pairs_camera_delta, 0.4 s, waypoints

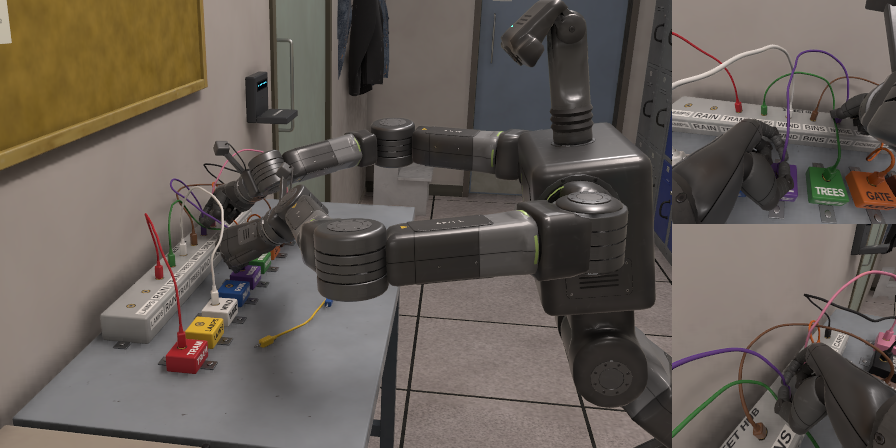R -288 1 1493, -67 74 12, -18 -31 93, 0, tips 17 37 106, 19 53 108, 7 45 63, -10 43 56, -22 42 51. L -188 65 1367, -12 49 86, 98 -6 17, 0, tips 17 -37 106, 21 -52 108, 7 -45 63, -10 -43 56, -22 -41 51. Base. Camera 1376, 1 -95 -32

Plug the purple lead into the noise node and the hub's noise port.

R: position x=+5 y=-4 z=-1 rotation rx=+0.0 ry=+0.0 rz=-0.2 grip=+19 thumb thumb_x=+0 thumb_y=-14 thumb_z=+2 index index_x=-2 index_y=+18 index_z=-1 middle middle_x=+0 middle_y=-2 middle_z=+11 ring ring_x=+0 ring_y=-2 ring_z=+7 little little_x=+1 little_y=-3 little_z=+5 | L: position x=+3 y=-2 z=-5 rotation rx=-0.1 ry=+0.1 rz=-0.1 grip=+19 thumb thumb_x=+0 thumb_y=+14 thumb_z=+1 index index_x=-4 index_y=-19 index_z=+0 middle middle_x=+0 middle_y=+2 middle_z=+8 ring ring_x=+0 ring_y=+2 ring_z=+6 little little_x=+1 little_y=+3 little_z=+8 | base forward=+0 left=+0 turn_left=+0.0
